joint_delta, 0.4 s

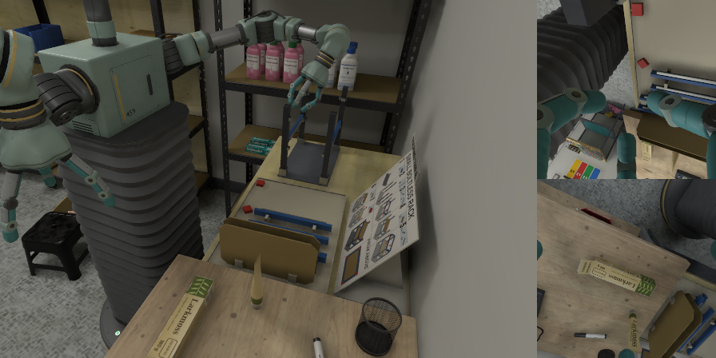R joints 139 83 -106 118 -134 155 64, 307 -438 418, 0 0 -100, 0 100 0, 142, tips 0 -82 147, 71 41 147, -71 41 147. L joints 109 50 -110 70 -94 128 8, 477 329 345, -37 -38 -85, 74 44 -52, 40, tips 0 28 147, 24 -14 146, -25 -14 146. Torso joints 500. Base. Camera 797 -715 781, -31 77 -57, 92 39 3

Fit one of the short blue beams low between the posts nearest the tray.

Rt500500500m500500500 L395464644643583279986501t500500500i500500500m500500500 B500500500
